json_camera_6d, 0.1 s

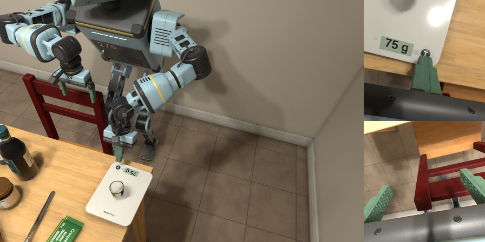R -396 -98 1074, -7 67 73, -96 -25 13, 110. L -236 140 1045, -16 87 46, -96 -25 14, 0. Camera 1703, 7 -67 -73
{"right": {"position": [-0.396, -0.098, 1.074], "rotation": [-0.274, 0.695, -0.665, -0.959, -0.249, 0.134], "gripper": 0.110}, "left": {"position": [-0.236, 0.140, 1.045], "rotation": [-0.239, 0.420, -0.876, -0.958, -0.248, 0.142], "gripper": 0.000}}

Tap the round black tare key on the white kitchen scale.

{"right": {"position": [-0.396, -0.098, 1.074], "rotation": [-0.273, 0.695, -0.665, -0.959, -0.249, 0.134], "gripper": 0.110}, "left": {"position": [-0.242, 0.161, 1.048], "rotation": [-0.238, 0.419, -0.876, -0.958, -0.248, 0.142], "gripper": 0.000}}
